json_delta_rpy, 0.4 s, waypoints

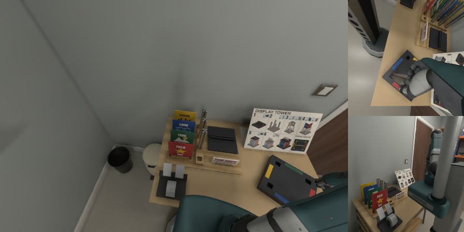R 343 -411 281, -23 -55 -80, 30 74 -60, 18, tips 14 35 124, 22 67 96, 5 70 102. Base. Head 18 50. Camera 14 196 937, 61 20 -77, 30 -95 0

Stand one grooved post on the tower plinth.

{"arm": {"position": {"x": -0.2, "y": -3.4, "z": -1.1}, "rotation": {"roll": -0.4, "pitch": -0.1, "yaw": 0.1}, "grip": 0.04, "thumb": {"thumb_x": 1.5, "thumb_y": 10.7, "thumb_z": -3.4}, "index": {"index_x": 0.0, "index_y": -2.2, "index_z": -1.2}, "middle": {"middle_x": 0.0, "middle_y": -2.7, "middle_z": -0.6}}}
